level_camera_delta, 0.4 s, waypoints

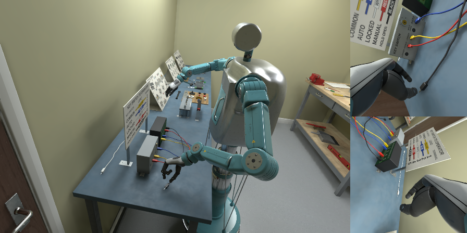R -6 556 1368, -38 90 21, -61 -7 -79, 10, tips 16 29 124, 15 65 125, 6 43 74. L 20 715 674, -26 90 -34, 88 7 -48, 10, tips 15 -29 124, 16 -64 125, 6 -44 74. Base. Camera 770, 4 48 88, 100 -8 0

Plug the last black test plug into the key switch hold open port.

R500500500500500500501t500500500i500500500m500500500 L501540500500505500501t500500500i500500500m500500499 B500500500
